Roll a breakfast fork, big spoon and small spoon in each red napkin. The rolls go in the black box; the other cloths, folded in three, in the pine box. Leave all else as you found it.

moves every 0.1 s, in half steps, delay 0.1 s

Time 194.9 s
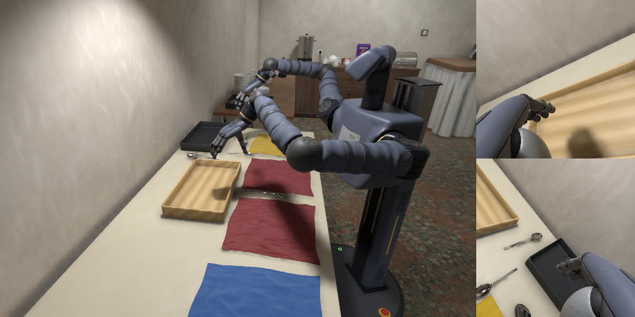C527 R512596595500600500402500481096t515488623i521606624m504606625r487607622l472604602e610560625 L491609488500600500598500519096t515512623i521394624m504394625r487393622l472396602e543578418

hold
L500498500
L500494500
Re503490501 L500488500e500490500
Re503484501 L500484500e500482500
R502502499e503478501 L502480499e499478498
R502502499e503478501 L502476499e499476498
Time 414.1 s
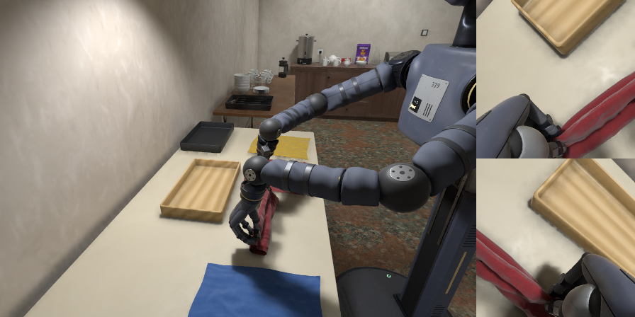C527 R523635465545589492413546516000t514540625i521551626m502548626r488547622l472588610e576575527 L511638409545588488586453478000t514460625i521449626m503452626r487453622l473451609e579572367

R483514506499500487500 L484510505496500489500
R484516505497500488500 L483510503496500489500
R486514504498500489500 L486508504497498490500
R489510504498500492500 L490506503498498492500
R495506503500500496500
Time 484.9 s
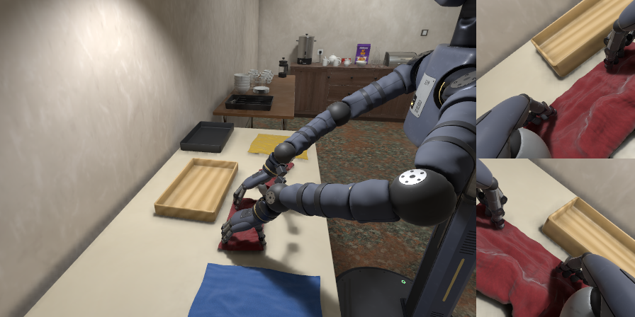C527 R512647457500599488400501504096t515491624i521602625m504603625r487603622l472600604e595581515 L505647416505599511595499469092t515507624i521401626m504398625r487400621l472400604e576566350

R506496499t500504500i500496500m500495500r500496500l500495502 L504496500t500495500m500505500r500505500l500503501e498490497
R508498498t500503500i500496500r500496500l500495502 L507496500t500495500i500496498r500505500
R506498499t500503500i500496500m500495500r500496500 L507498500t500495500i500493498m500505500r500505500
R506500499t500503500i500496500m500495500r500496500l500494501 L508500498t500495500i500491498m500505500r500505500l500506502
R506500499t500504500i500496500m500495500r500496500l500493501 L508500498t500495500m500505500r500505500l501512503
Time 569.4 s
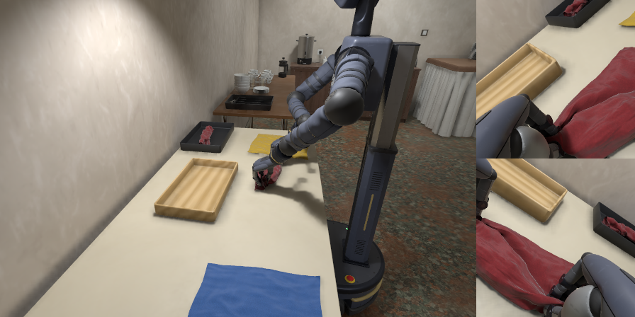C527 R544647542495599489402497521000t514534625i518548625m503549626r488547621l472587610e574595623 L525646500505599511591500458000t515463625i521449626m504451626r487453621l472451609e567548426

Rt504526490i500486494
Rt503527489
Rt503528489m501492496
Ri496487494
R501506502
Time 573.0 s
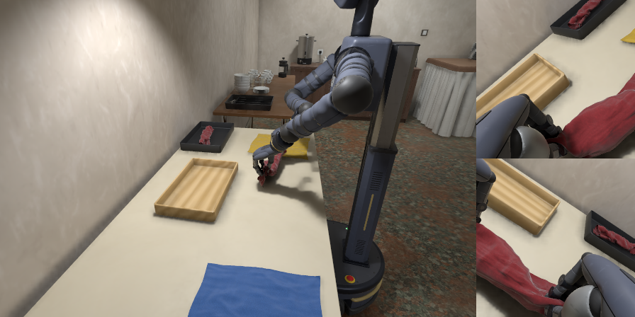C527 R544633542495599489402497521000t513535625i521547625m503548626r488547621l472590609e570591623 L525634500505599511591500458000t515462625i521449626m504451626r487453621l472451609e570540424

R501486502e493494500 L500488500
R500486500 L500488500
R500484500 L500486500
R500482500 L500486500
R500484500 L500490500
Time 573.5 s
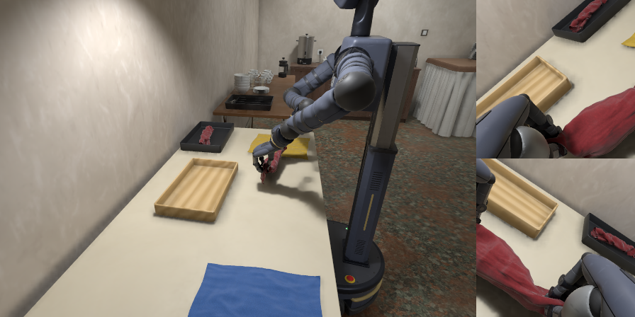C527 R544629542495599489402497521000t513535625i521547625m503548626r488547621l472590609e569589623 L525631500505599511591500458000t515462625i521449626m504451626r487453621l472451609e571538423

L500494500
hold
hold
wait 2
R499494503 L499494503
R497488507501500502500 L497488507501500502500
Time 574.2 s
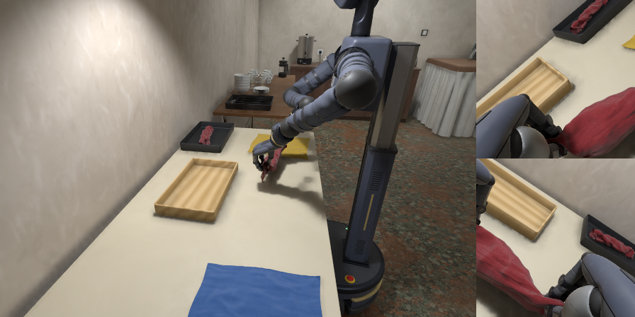C527 R544627542495599489402497521000t513535625i521547625m503548626r488547621l472590609e568589623 L525629500505599511591500458000t515462625i521449626m504451626r487453621l472451609e571537423

R492478514500498504500 L493478511502500503500
R488470519501498506500 L490470515501498506500
R485466521504498507500 L490464518501496506500
R483464522504498507500e485474518 L490464518502496508500
R480466526502496508500 L487464522504498507500
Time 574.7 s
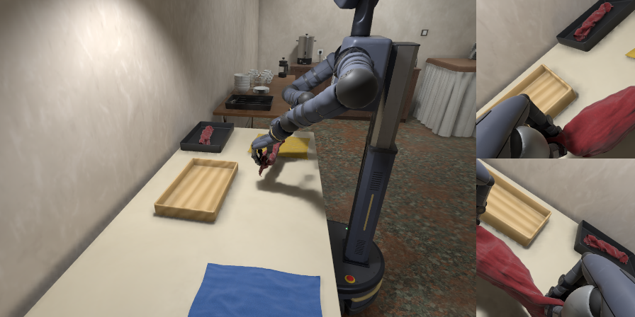C527 R541621546491599491402493520000t513535625i521547625m503548626r488547621l472590609e567586625 L523623503501599512591504459000t515462625i521449626m504451626r487453621l472451609e571536423

R479466531501496506500 L486466527503498505500
R476472545503496505500 L483470541503496505500
R471476557503494505500 L478474553501494506500
R468480566502494503500 L474478562501494506500
R466480567500494504500e515466575 L473478568501494506500
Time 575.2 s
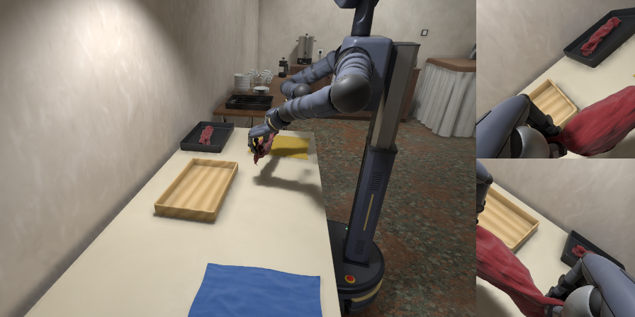C527 R535613556486599493402487516000t513535625i521547625m503548626r488547621l472590609e565579636 L518615512495599515592510463000t515462625i521449626m504451626r487453621l472451609e568541424

R465480570500494504500e518462573 L473480568500494504500e441558538
R467482569501494506500e524464572 L473480568502494503500
R467480569500494504500 L474480569503494505500
R465480570502494503500 L474480569501494506500
R465482570502494503500 L473482568501494506500
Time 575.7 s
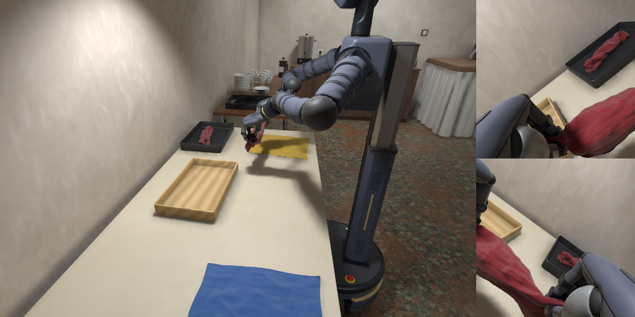C527 R525608574482598493402483510000t513535625i521547625m503548626r488547621l472590609e571570655 L511610531491598516594514468000t515462625i521449626m504451626r487453621l472451609e553557435

R465486570501496506500 L474484569501494506500
R465490570501496506500 L472490570501494506500
R465494570500494504500e542470550 L472494570500494504500
R465496570500494504500e541470545 L472496570502494503500
R466498572500496504500e543478540 L472498570503496505500
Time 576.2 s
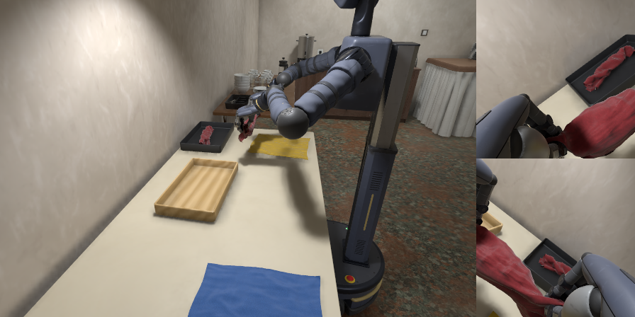C527 R516605593479597493402479505000t513535625i521547625m503548626r488547621l472590609e582563670 L503606549485598516594519473000t515462625i521449626m504451626r487453621l472451609e539569453

R465498570500496504500e540478535 L472498570501496506500
R465498570501494506500 L472498570500494504500
R466498572501494506500 L472498570500494504500
R466498572500494504500 L472498570501494506500e475510576
R465498570500496504500 L474498569501494506500
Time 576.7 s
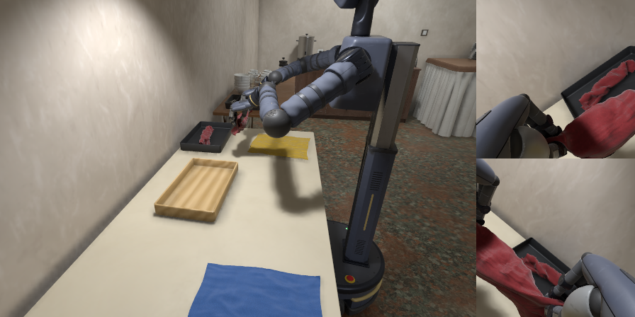C527 R506604612475597493403475500000t513535625i521547625m503548626r488547621l472590609e592557679 L495606568481597516595523478000t515462625i521449626m504451626r487453621l472451609e530576474

R465498570500496504500 L473496568501496506500
R464498568502496503500 L474500565502496503500
R465500566502496503500 L472500561503496505500
R469504556501496506500 L474506553501496506500
R471506548501496506500 L475510543
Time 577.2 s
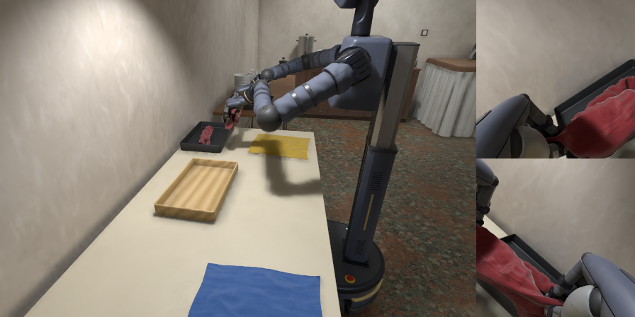C527 R497604630472596493404472496000t513535625i521547625m503548626r488547621l472590609e597553683 L488606586476596516595527482000t515462625i521449626m504451626r487453621l472451609e527577493

R472510538500498504500 L474512534500498504500e496496535
R470512532500498504500 L474512530501498506500
R471516529500498504500e488496496 L473512528503498505500
R474514530500500504500 L476514526502498503500
R479516524500500504500 L482516520
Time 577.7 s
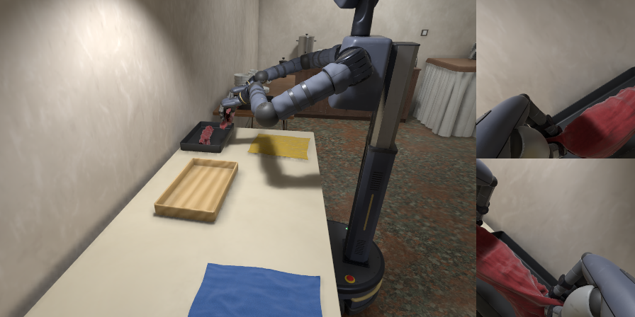C527 R489607640468594492406467493000t513535625i521547625m503548626r488547621l472590609e597552683 L480609596471594516594531484000t515462625i521449626m504451626r487453621l472451609e526577503

R484518516 L489520516500500504500
R490522511501500502500 L492522507
R494524506501500502500 L497524502
R498526501501500502500 L497524499
R497524499 L498524501501500502500
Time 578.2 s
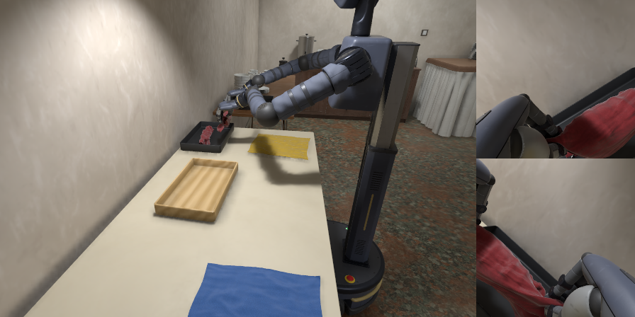C527 R485613645466594493406465493000t513535625i521547625m503548626r488547621l472590609e595555681 L477615599469594516593533485000t515462625i521449626m504451626r487453621l472451609e527579507

R500526500501500502500 L500524500
R498524501 L500524500
R500518500 L497516499
R500508500 L499510498
R500504500
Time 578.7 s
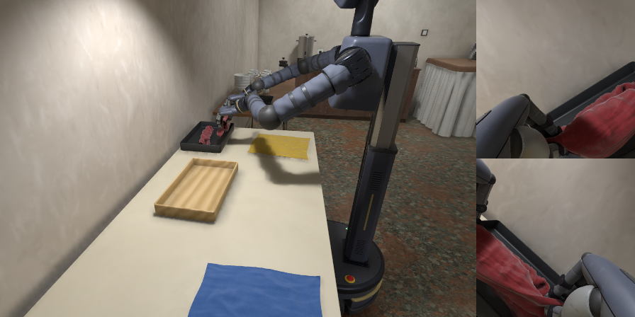C527 R484619645465593493407464492000t513535625i521547625m503548626r488547621l472590609e594559680 L476621600468593517593534485000t515462625i521449626m504451626r487453621l472451609e529582507

hold
hold
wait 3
R500502500 L498502501
R498506501 L498506501
R494512501 L496512500e498498504
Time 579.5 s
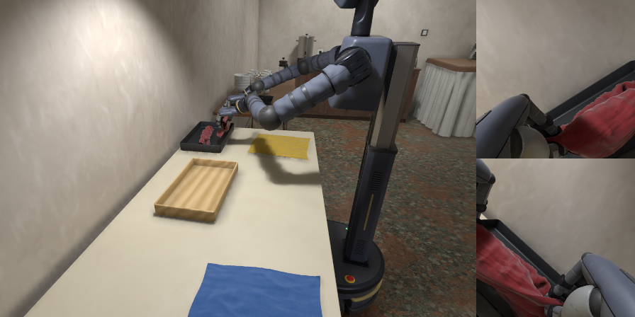C527 R484620645465593493407464492000t513535625i521547625m503548626r488547621l472590609e594560679 L476622599468593517593534485000t515462625i521449626m504451626r487453621l472451609e529582507

R491516501 L493516500
R491520501 L489518502
R492520502 L492520502
R491520501 L491520501
R491520501 L491520501
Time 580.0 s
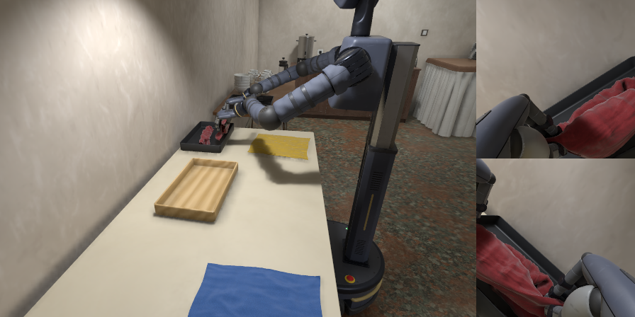C527 R482624645465593493407464492000t513535625i521548625m503548626r488547621l472590609e592562677 L474626600469593517593534485000t515462625i521449626m504451626r487453621l472451609e530583509

R489518502 L489520502
R489518502 L489520502
R489518502 L489518502
R489518502 L488518500
R489518502499500498500 L488518503499500498500
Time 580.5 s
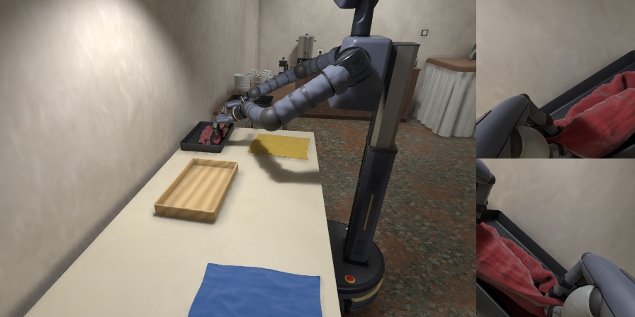C527 R479630646465593493407465492000t513535625i521548625m503548626r488547621l472590609e589565675 L471632600469593517593534485000t515462625i521449626m504451626r487453621l472451609e531584511

R488518503 L488518503
R486516504 L487516501
R488518503501500497500 L488516500501500497500
R489516502 L489514502
R488512500499500498500 L489514502501500497500
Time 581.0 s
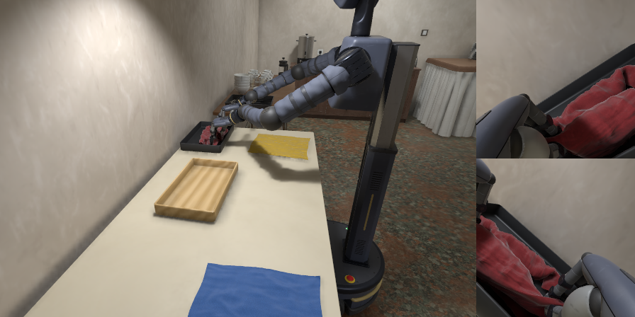C527 R476635647467594493406466493000t513535625i521548625m503548626r488547621l472590609e585565671 L468636601470594516593532485000t515462625i521449626m504451626r487453621l472451609e532584513

R489514502498500497500 L488514500
R488512503 L487512501499500498500
R487512501501500497500 L488512503500500496500e497490514
R488514503501500497500 L488512503
R488512503501500497500 L489512502
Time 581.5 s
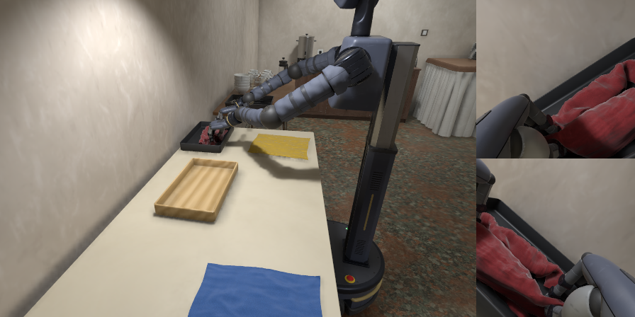C527 R472639647469595492405468493000t513535625i521548625m503548626r488547621l472590609e579564668 L465640602473595516594530485000t515462625i521449626m504451626r487453621l472451609e532584517

R489512502500500496500 L491512501499500498500
R491506501 L492508502
R494502501 L494504501
L497504499
R500500500
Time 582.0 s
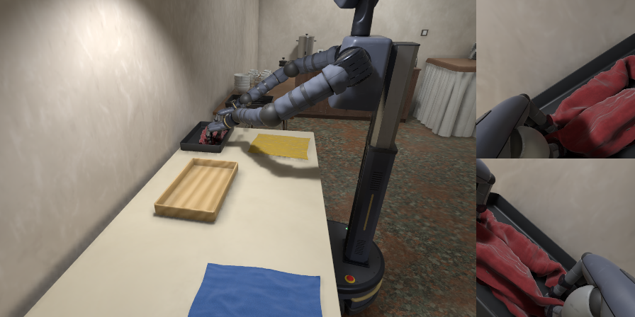C527 R470641648471595492405470493000t513535625i521548625m503548626r488547621l472590609e573560664 L462643602474595516595528485000t515462625i521449626m504451626r487453621l472451609e532583519

hold
hold
hold
hold
hold
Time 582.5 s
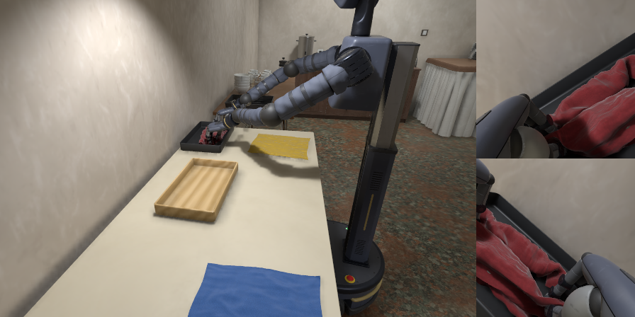C527 R470641648471595492405470493000t513535625i521548625m503548626r488547621l472590609e573560663 L462643602474595516595528485000t515462625i521449626m504451626r487453621l472451609e532583520

Rt503511496i500496498m501498498r500502501l501499500 L500500500499500498500t503474489i498515494m500505497r500497501l499498501
Rt502500499i500508502m500509500r498513502l501494501 Lt502491496i500498500m500493499r500492501l498492501
R500500500501500497500t502489500i500519502m500524502r499519501l501489501 L500498500501500497500t501511499i500485501m500483501r500481501l498480501
R500500500500500496500t502485500i500526501m500527501r499524500l501489500 L500498500501500497500t501519500i500478500m500480500r500478501l500478500
R499498498498500497500t501485500i500521499m500517499r500513499l500493499 L499498498500500496500t500522500i499478498m500485499r501485500l501485499
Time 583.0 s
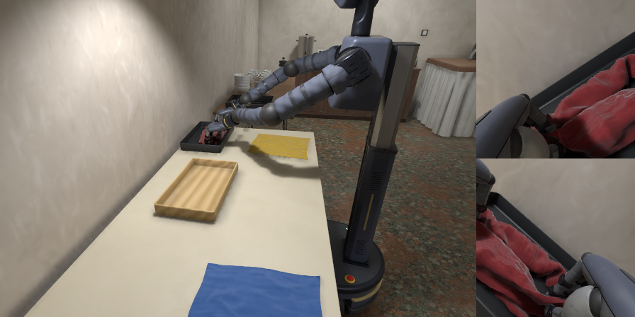C527 R470642648472596492405471493007t514533624i521553626m504558626r486558623l472584610e572559663 L462643602475596516595527484002t515461624i521445627m504444625r487445622l470443610e532583520

R500498500500500496500t500492500r501505499 L499498498500500496500t500512500i500488498m500489499r501491499l501492499
R500498500500500496500r501504499 L500498500500500496500m500494500r500494499l501494499
R500496500500500496500 L500498500500500496500
R500498500500500496500 L500498500500500496500t500499500
R499498498500500496500 L500498500498500497500
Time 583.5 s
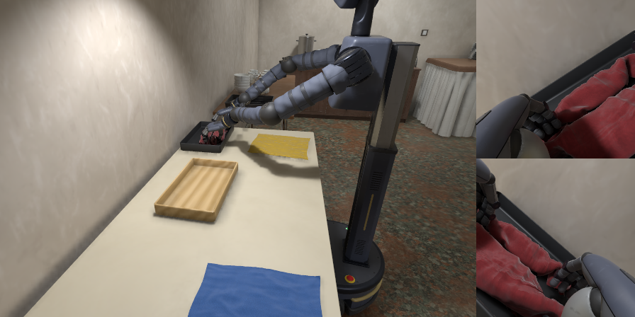C527 R470641648475597491403475493041t515519624i521574626m504575625r487573621l472577609e568554661 L462643602479597515596523484041t515481624i521425625m504426625r488426622l472424609e531582520

hold
R500498500
R501500502 L500498500502500499500
hold
hold
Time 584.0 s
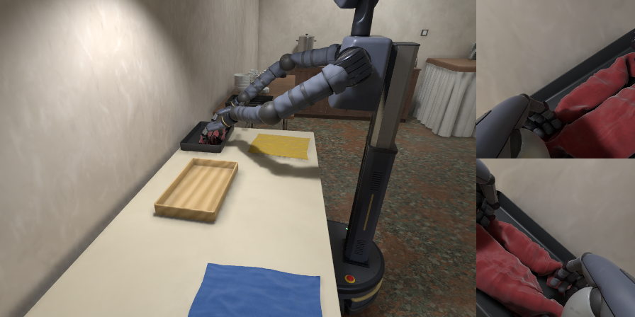C527 R470641648477597491403477493041t515519624i521574626m504575625r487575621l472577609e566551659 L462643602481597515596521484040t515481624i521425625m504425625r487425622l472423609e531582520

L500500500
hold
R500496500 L501498502
R500494500 L501494502
R502488499 L502488499
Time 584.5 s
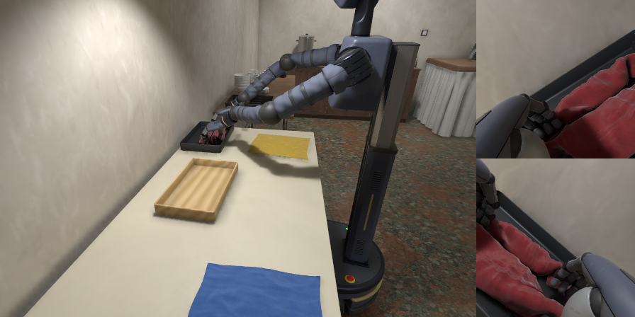C527 R470641648477597491403477493041t515519624i521574626m504575625r487575621l472577609e566551659 L462643602481597515597521484040t515481624i521425625m504425625r487425622l472423609e531582520

R502486499 L501484497
R502482499 L501482497
R502480499 L502480499
R502478499 L502482499
R501480502 L503480501
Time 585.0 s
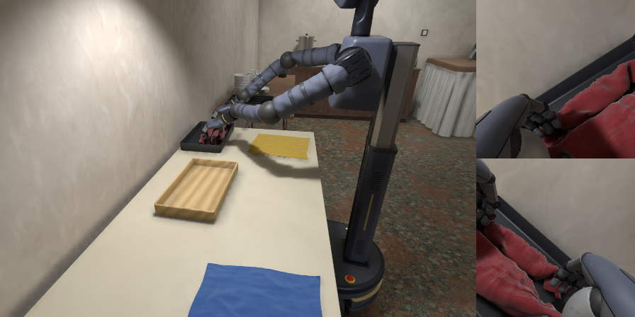C527 R470637647477597491403477493041t515519624i521574626m504575625r487575621l472577609e567548661 L463638602481597515596521484040t515481624i521425625m504425625r487425622l472423609e530581519

R502478499 L503478501
R503474498 L502474499
R505466497499500498500 L501468497499500498500
R507458496501502497500 L502458496499502498500e485480486
R508452493500504496500 L504452495499502498500
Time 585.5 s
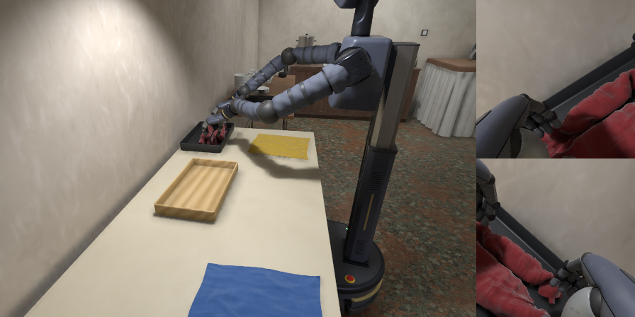C527 R471630647478597491403477493041t515519624i521574626m504575625r487575621l472577609e568542663 L463632602482597515597521484040t515481624i521425625m504425625r487425622l472423609e529579517

R510450494 L504450495498504497500
R509448495499502498500 L502450496500504496500
R510456497501502497500 L502454496
R507466496501502497500 L503466498499502498500
R503478498499502498500 L502476499
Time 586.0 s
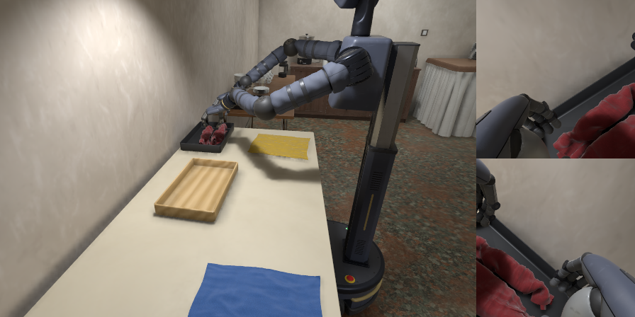C527 R473618646480598491402479496041t515519624i521574626m504575625r487575621l472577609e570531666 L464619601484598515597518482040t515480624i521425625m504425625r487425622l472423609e525574513

L502490499
hold
L500500500
hold
R503498498t500497500i500504500m500503500r500504500l500504500 L502500499t500505500i500496500m500496500r500496500l501496500
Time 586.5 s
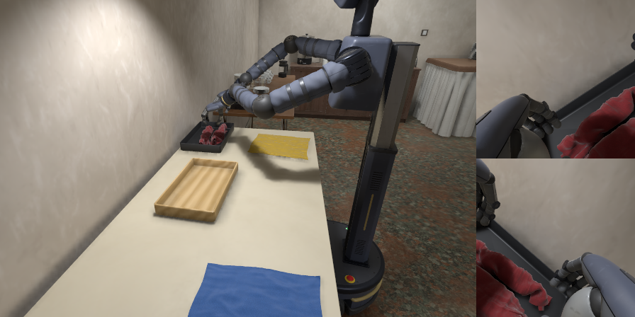C527 R473615646480598491402480497041t515519624i521574626m504575625r487575621l472577609e571528666 L464616600485598515597518481040t515480624i521425625m504425625r487425622l472423609e524573512

R513502494501502497500t500491500i500510500m500510500r500510500l501507500 L511500496t500510500i500490500m500490500r500490500l501492500
R526504493t500491500 L523502491499500498500
R547504493502506496500 L541504482498500497500e499504475
R567504490501508495500l500503500 L558506477495502496500l500497500
R579506488501510495500 L572506473495502496500
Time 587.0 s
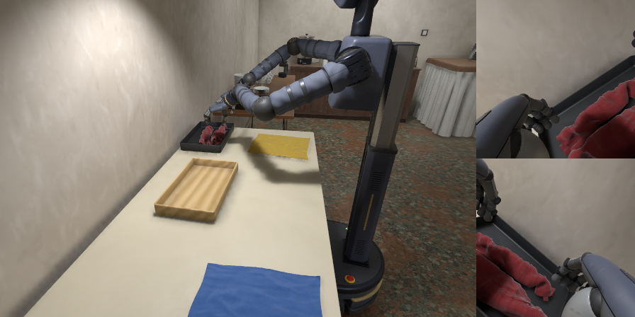C527 R480616644483598493402483500059t515510624i521584626m504584625r487584621l473584609e576531671 L471617598486598514597516481059t515490624i521416625m504416625r487415622l473415609e524574509

R584508484503510493500l499503500e553514538 L576506471494502494500
R584508484503510493500e549506531 L576508468494502494500
R583508483502510492500e543504525 L575508469494502494500e503506482
R581510484502512492500e541506522 L575510469494502494500e506514471
R580512485502510492500e537508519 L572510473495502496500e508516474
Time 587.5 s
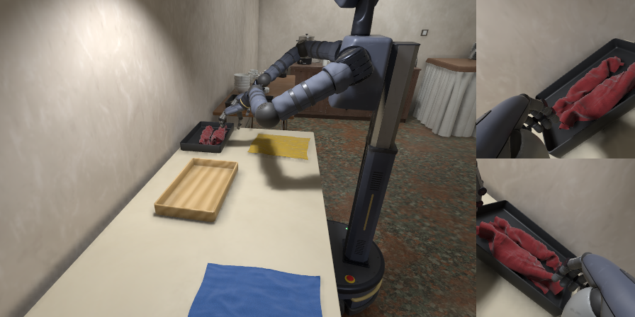C527 R503618641488599496401488509060t515509624i521584626m504585625r487584621l472587609e590535681 L491619590490599509597511478060t515490624i521416625m504416625r487415622l473413609e526577500

R573516486502508492500e534508517 L567514476495502496500
R567520488501508495500e529512513 L562516479495502496500
R563524488501508495500e526512512 L559520481495502496500
R560524487501506495500 L557522482495502496500
R560524487501506495500 L555522483497502495500
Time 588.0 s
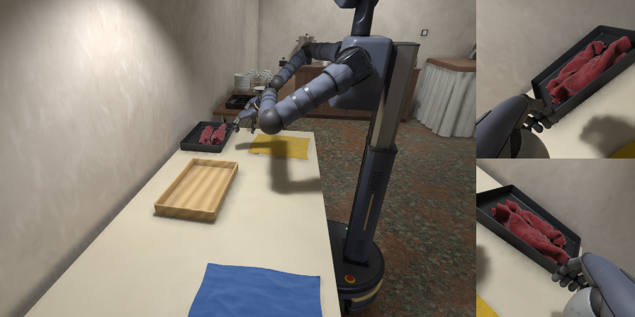C527 R521622637493600499402493517060t515509624i521584626m504585625r487584621l472587609e599538685 L508623584494600505597507476060t515490624i521416625m504416625r487415622l473413609e529581494

R559524485500506496500 L555522483497502495500
R560524487500506496500 L555522483495502496500
R560524487500506496500e516514504 L557522482
R558524488501506495500 L556522485496502498500
R557524487502506496500 L553524484e514516496
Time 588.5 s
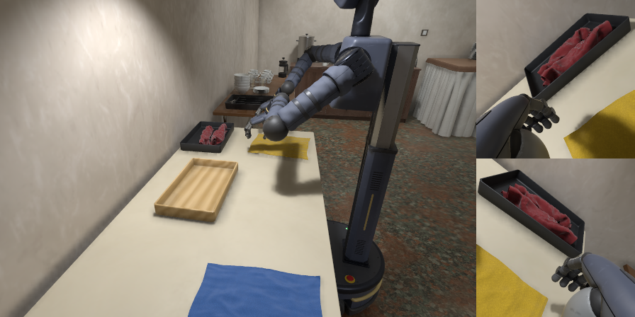C527 R537629634496600499403497522060t515509624i521584626m504585625r487584621l472587609e605543687 L523629579497600502597504475060t515490624i521416625m504416625r487415622l473413609e533587492

R554526489501506497500 L549524484498500497500e514512496
R549528489501504497500 L544526488498500497500
R539528491501502497500 L536526490
R528528492 L526528493
R519522496 L516522495
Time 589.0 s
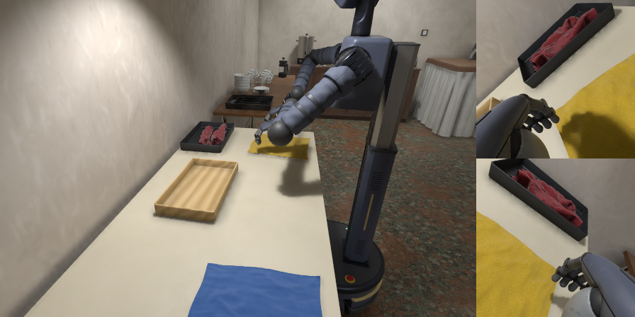C527 R550636631499600500403499526060t515509624i521584626m504585625r487584621l472587609e608548687 L535636576499600501597501474060t515490624i521416625m504416625r487415622l473413609e537591491

R511516498 L510514497
hold
R502502499 L502502499
hold
hold
R498504501 L498504501
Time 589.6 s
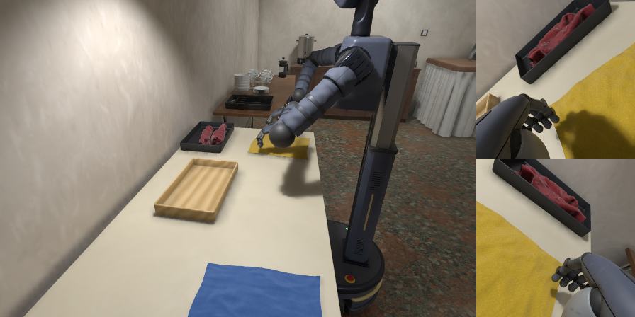C527 R552639631499600500403499526060t515509624i521584626m504585625r487584621l472587609e608550687 L537638575499600501597501474060t515490624i521416625m504416625r487415622l473413609e539593490

R497508502 L498508504
R493516504 L498516504
R490522506 L496522505
R490526506500498500500 L494526506500498500500
R491524505e488506496 L496526505
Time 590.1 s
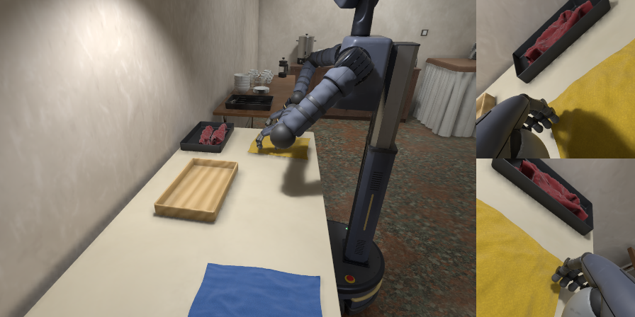C527 R550642632499600500403499526060t515509624i521584626m504585625r487584621l472587609e607552687 L536642576499600500597501474060t515490624i521416625m504416625r487415622l473413609e540594490

R495520503 L497522502
R497518502 L498516501e499500503
R498514501 L498514501
R498512501e503512498 L500512500
R500508500e511516498 L500508500
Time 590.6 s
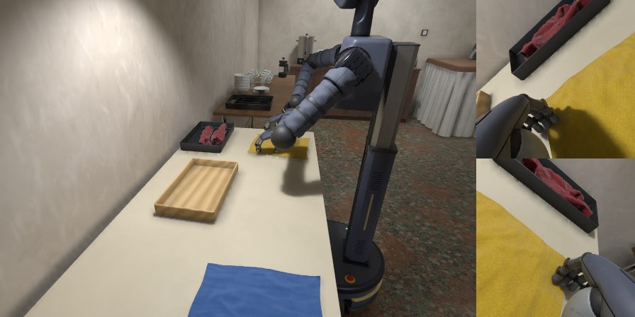C527 R549647633499600500403499525060t515509624i521584626m504585625r487584621l472587609e605554686 L535648577499600500597501475060t515490624i521416625m504416625r487415622l473413609e540595491

R502506499e512514500 L500506500
Rm501500500
Rt501500500
Rt502500500
R501506502
